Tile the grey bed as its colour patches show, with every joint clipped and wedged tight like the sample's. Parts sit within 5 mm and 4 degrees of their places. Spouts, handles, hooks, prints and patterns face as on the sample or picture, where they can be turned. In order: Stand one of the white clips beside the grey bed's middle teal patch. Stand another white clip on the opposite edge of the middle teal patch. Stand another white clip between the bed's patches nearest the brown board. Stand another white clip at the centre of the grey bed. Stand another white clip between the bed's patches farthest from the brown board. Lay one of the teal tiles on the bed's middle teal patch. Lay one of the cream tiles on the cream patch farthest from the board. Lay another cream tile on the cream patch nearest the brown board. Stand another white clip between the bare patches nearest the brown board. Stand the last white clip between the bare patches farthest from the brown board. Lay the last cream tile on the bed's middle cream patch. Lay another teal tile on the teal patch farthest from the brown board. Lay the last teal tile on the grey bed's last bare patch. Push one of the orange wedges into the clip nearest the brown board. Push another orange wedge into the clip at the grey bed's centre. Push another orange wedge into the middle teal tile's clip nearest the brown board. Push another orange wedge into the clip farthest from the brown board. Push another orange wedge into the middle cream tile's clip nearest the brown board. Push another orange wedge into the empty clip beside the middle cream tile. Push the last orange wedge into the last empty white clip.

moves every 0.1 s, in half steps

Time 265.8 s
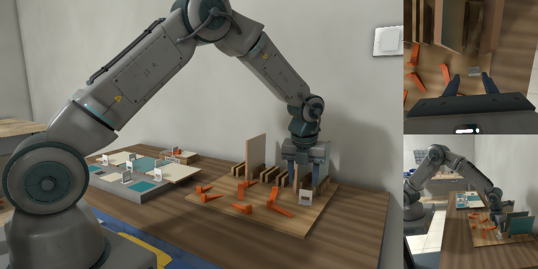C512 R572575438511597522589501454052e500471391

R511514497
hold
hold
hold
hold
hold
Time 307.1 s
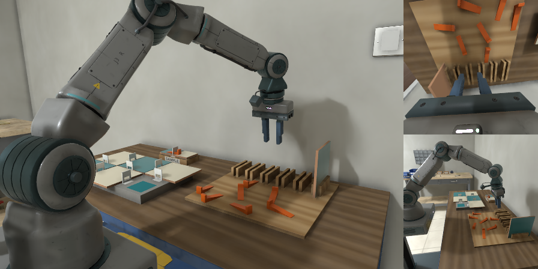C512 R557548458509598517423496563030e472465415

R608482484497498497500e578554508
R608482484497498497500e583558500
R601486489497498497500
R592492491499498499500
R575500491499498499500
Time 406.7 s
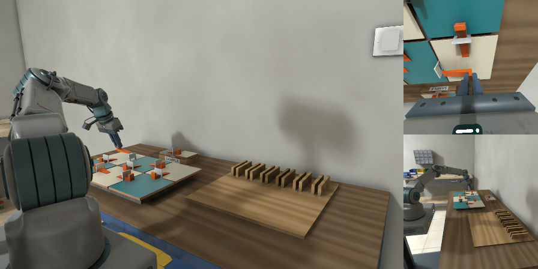C512 R409573543522593529420500561007e392505439

R499540501
R500524500
R500508500
R501502499
hold
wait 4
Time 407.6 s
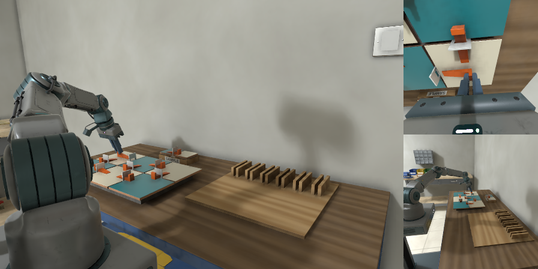C512 R409578543522593529420500560007e391507440

R506502494499502496500
R511504489497502494500
R517504486499500496500
R523502483500500497500
R526502481
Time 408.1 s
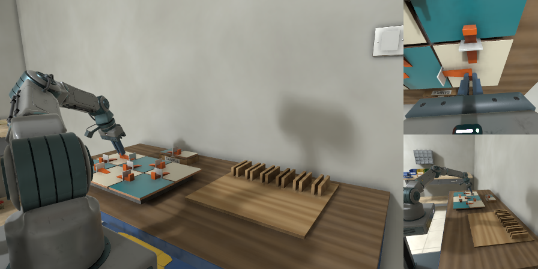C512 R413579540525592528421503561007e389506438

R526502481
R523504480501500501500
R521506482
R519510485
R520512486
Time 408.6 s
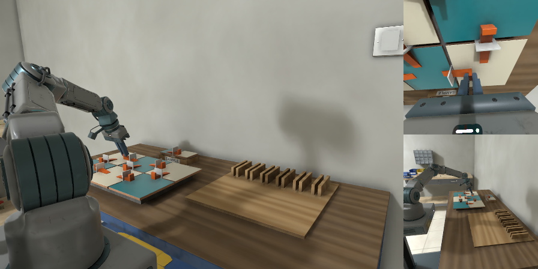C512 R417579536524592531420501560007e388501435

R523514483
R530516479
R534516478
R538518476
R536518479492506497500
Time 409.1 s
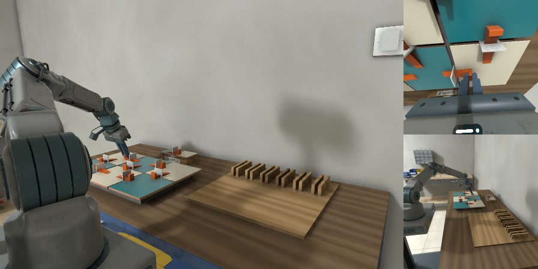C512 R419579535522592533419499559007e388498434

R533518482
hold
hold
R527518485
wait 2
R530518482
R534518481
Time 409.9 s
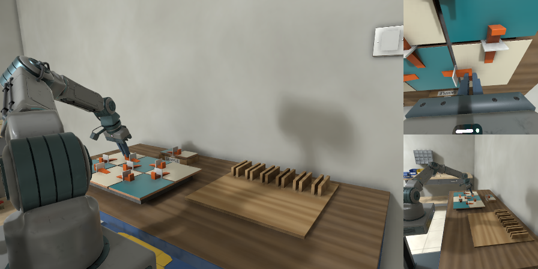C512 R419579534522592532419499559007e388497434

R537520478
R540520475
R541522474
R541522474
R538522476
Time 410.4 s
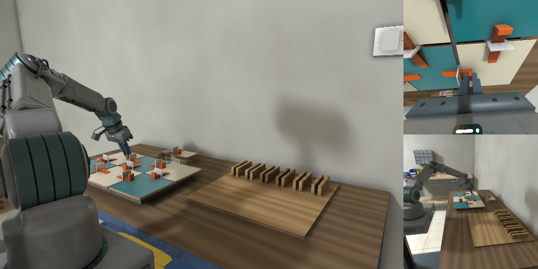C512 R421579533522592533419499559007e389495433

hold
hold
R534522481
R534522481
hold
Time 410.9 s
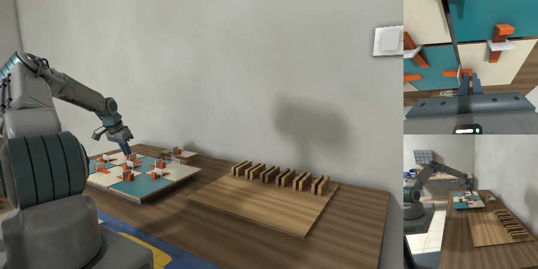C512 R421579533522592532419499559007e389494433

hold
hold
R534522481
R537522481
hold
hold
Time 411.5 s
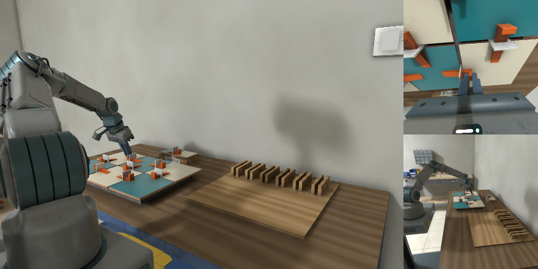C512 R422579532522592532419498559007e389494433

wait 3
R526522486
R520520489493506496500
R513520493494504497500
R507518496496504499500
R504512499
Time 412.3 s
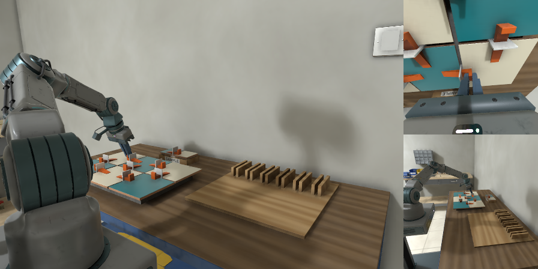C512 R422579532522592532420498560007e389496433

R501508499
R503502497497502497500
R501500499
R504498499
R501498499
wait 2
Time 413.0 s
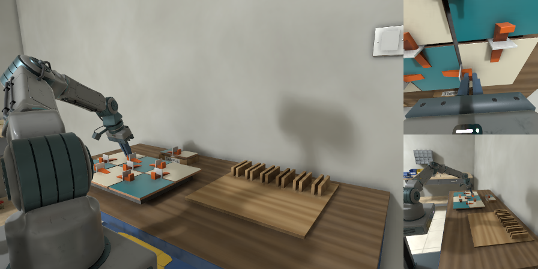C512 R422579533523592530421500561007e388497434

R501498499500500500510
R501498499500500500507
hold
hold
R501496499
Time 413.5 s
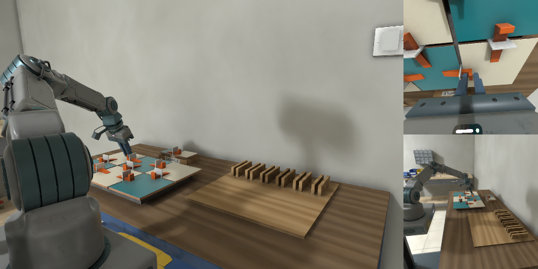C512 R422579532523592530421500561014e388497434

R503486500
R500470500
R500450500
R499434490500500500540
R502424476500500500540e505448470
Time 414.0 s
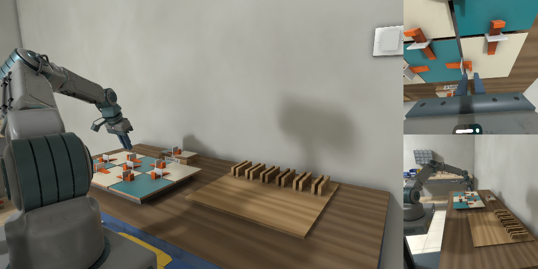C512 R422569532523592531421500561022e389492431

R503426460500500500538
R505436451
R505452451
R505464459
R505474470
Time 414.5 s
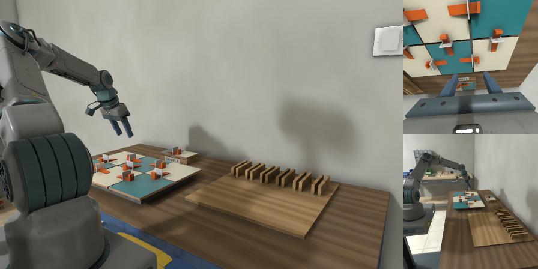C512 R423554520523592531421499561060e388478420

R502484479
R500492489
R501498496
hold
hold
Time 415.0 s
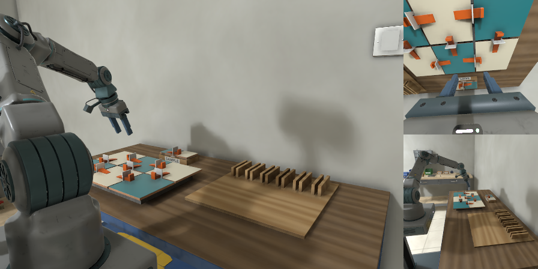C512 R423551518523592531421500561060e387476418

hold
hold
hold
hold
hold
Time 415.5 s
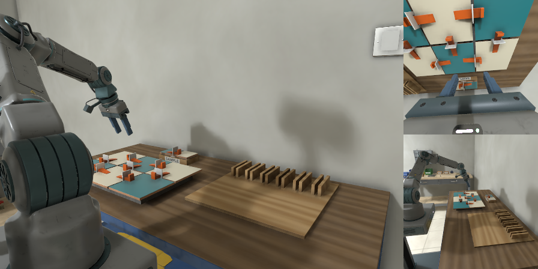C512 R423551518523592531421500561060e387476418

done
